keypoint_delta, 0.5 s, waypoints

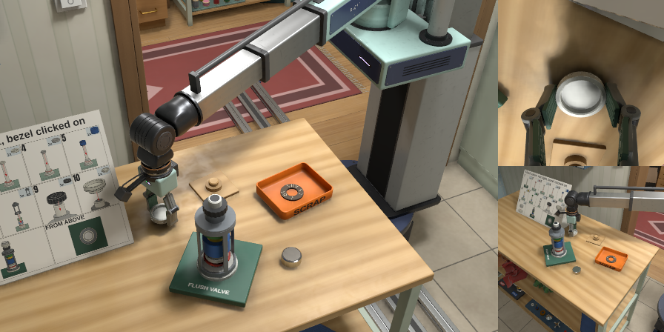R -189 1001 975, 0 100 0, -74 0 68, 55. Camera 1021, 1 66 75, 100 -1 0

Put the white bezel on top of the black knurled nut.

R576321467498501512499500488
